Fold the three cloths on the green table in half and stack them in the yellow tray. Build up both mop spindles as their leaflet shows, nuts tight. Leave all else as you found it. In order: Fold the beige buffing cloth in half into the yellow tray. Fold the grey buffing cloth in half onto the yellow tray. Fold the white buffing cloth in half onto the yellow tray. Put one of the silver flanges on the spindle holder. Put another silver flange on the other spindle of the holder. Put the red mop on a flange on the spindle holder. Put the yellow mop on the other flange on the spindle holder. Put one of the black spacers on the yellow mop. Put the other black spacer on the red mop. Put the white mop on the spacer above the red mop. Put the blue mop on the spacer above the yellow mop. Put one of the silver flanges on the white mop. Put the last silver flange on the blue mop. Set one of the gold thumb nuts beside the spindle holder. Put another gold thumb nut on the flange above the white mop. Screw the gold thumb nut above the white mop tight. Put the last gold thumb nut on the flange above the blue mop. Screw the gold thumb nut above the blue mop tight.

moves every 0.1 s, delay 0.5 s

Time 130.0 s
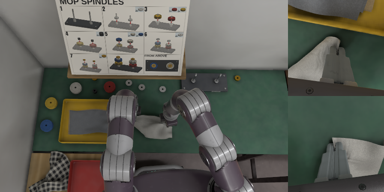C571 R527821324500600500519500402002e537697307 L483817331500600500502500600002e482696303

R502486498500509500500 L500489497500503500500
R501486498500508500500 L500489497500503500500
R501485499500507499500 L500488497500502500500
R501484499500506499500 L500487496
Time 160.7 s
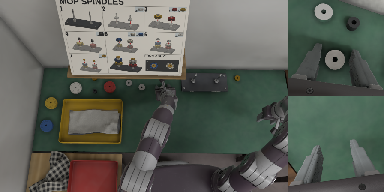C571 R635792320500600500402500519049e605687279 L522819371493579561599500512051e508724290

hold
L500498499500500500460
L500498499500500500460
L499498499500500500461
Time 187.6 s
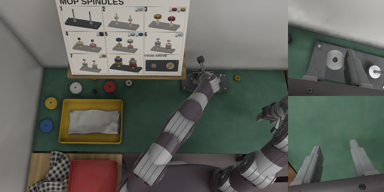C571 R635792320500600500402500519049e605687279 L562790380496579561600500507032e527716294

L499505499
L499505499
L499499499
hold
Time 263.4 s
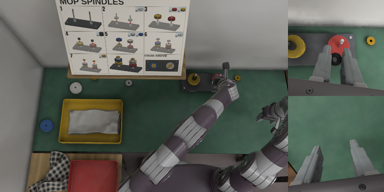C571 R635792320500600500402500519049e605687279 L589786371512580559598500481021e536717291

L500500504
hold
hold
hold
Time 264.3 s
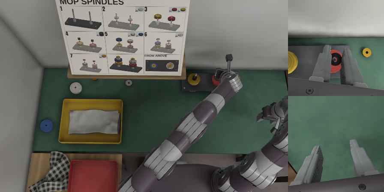C571 R635792320500600500402500519049e605687279 L592787379512579560598500481021e539725295

L499502499
L499501499
L499501499
L499501498
L499502498
L499502499
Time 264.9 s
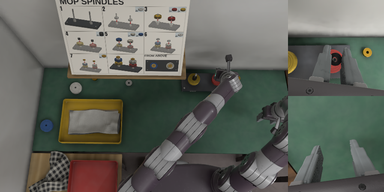C571 R635792320500600500402500519049e605687279 L592788379512579560598500481021e539726296

L499502499
L499502499
L499503499
L499505499
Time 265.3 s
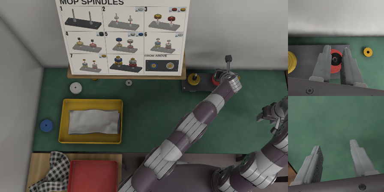C571 R635792320500600500402500519049e605687279 L592789379512579560598500481021e539726296

L499505499
L499505498
L499505498
L499505499
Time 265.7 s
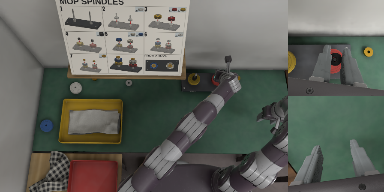C571 R635792320500600500402500519049e605687279 L592790379512579560598500481021e539727296

L499505499
L499504499
L499504498
L499504499
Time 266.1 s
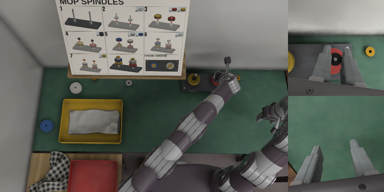C571 R635792320500600500402500519049e605687279 L593793379512579560598500481021e540728296

L499504499
L499504499
L499504499
L499504499
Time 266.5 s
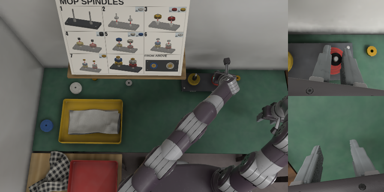C571 R635792320500600500402500519049e605687279 L593795379512579560598500481021e540729296

L499504499
L499505498
L499505498
L499505499
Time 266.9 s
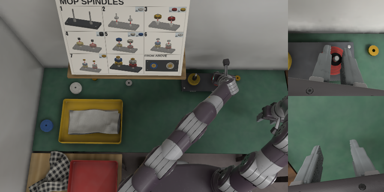C571 R635792320500600500402500519049e605687279 L593797379512579560598500481021e540730297

L499505499
L499504499
L499503499
L499502499
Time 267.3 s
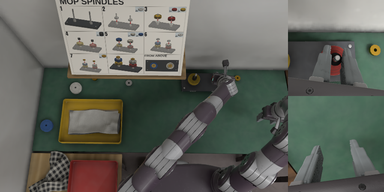C571 R635792320500600500402500519049e605687279 L593800379512579560598500481021e540731297

L499501499
L499500499
L499501498
hold
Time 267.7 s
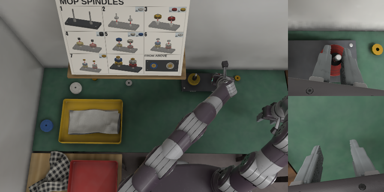C571 R635792320500600500402500519049e605687279 L593802379512579560598500481021e541733297

L499502499
L499503499
L499504499
hold
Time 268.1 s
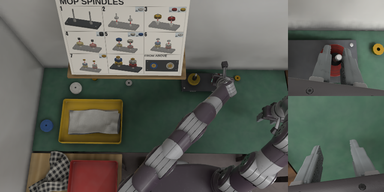C571 R635792320500600500402500519049e605687279 L593803379512579560598500481021e541733297

L499499499
hold
hold
hold
hold
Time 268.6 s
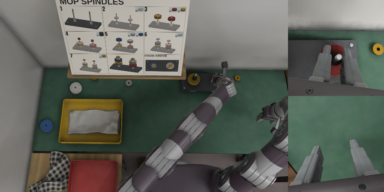C571 R635792320500600500402500519049e605687279 L593803379512579561598500481021e541733297

hold
L499499498500500500517
hold
hold
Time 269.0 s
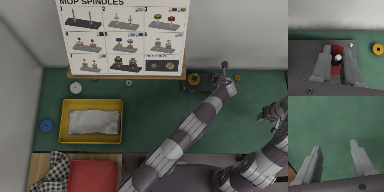C571 R635792320500600500402500519049e605687279 L593803379512579560598500481021e541733297

hold
hold
hold
L499499497
L498499495
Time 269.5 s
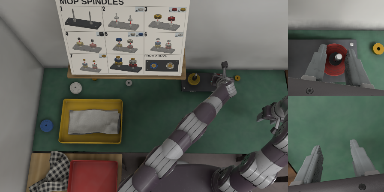C571 R635792320500600500402500519049e605687279 L593803379512579560598500481038e541733297

L497498491
L496498488
L496496484
L495496481
L491497478
L486497477500499500503
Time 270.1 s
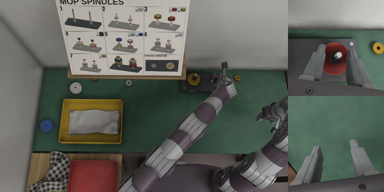C571 R635792320500600500402500519049e605687279 L592803378512579560598500481038e541732297

L480497477500497500500
L473497478500496500504
L466498480500494501500
L459499482499493501504
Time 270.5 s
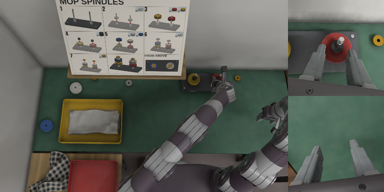C571 R635792320500600500402500519049e605687279 L591802371512579560598500481038e539724292

L453499485499492500500
L448499487500491500503
L446500489500491501500
L446500490500491501504
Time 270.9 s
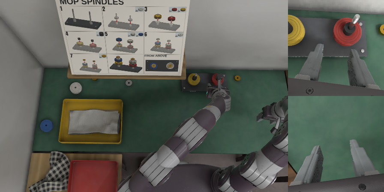C571 R635792320500600500402500519049e605687279 L584801363511578561599499483045e536717288

L446500493499490501500
L446500495499490501503
L445501497500490500500
L444501498500490500504
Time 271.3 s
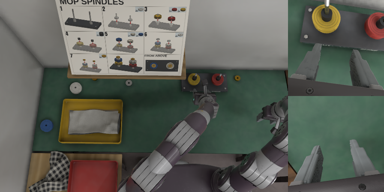C571 R635792320500600500402500519049e605687279 L565801357504579562600499494052e527710284

L445500498500490501500
L445500498500491501503
L445501498500491501500
L445500498500490500503
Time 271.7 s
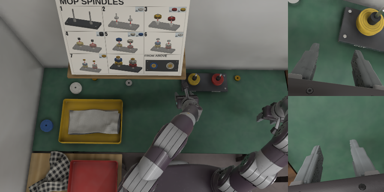C571 R635792320500600500402500519049e605687279 L541802355495579561600500508059e515705281

L445500498500490501500
L446500499500490501500
L446500499500490501500
L447500500500491500503
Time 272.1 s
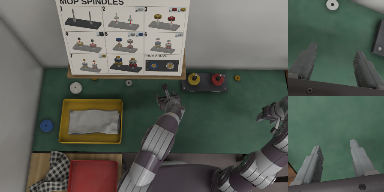C571 R635792320500600500402500519049e605687279 L521802354488579560598500520066e508704280

L449500501501492500500
L450501502501492501500
L450501503500492501500
L451501504500493501500
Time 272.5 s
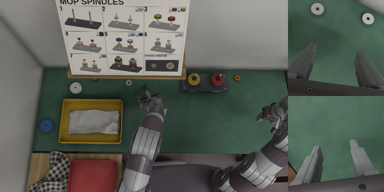C571 R635792320500600500402500519049e605687279 L499803354480579558595500532069e499703279

L452501504500493501500
L452501504500493501500
L451500504501493500500
L451500504501493500500
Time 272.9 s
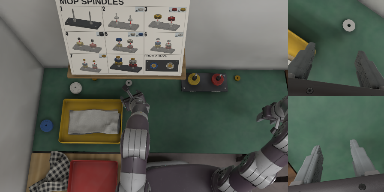C571 R635792320500600500402500519049e605687279 L478803355474579556590499543072e490704279

L452500504501493501500
L454501505500493501500
L456501506500494501500
L459502507500495501500
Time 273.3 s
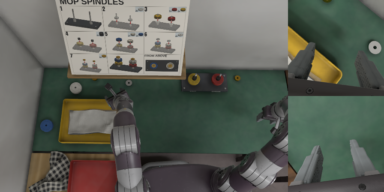C571 R635792320500600500402500519049e605687279 L458804356469579552586500551072e483706282

L462502509501496501500
L465503510501496500500
L468503511
L471504512500498501500
